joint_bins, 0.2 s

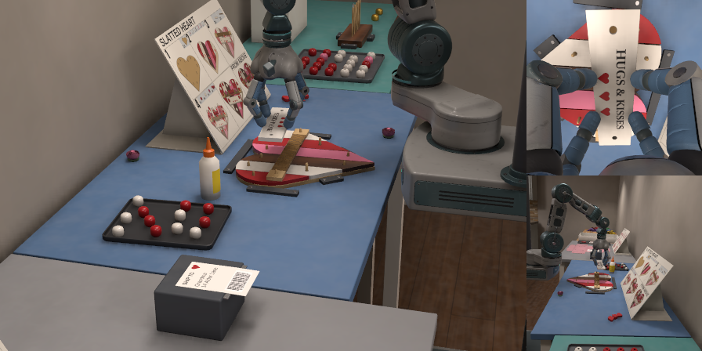R joints 45 -70 4 122 0 53 65, 457 15 127, 1 0 -100, 77 -64 0, 60, tips 0 -40 156, 38 0 156, 0 39 156, -39 0 156. Torso joints 579. Base. Camera 2 1707 783, 25 -87 -41, -96 -27 -1

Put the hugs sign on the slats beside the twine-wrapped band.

142 117 115 164 130 105 134 72 128 128 128 128 128 128 128 128 128 128 128 128 128 128 128 128
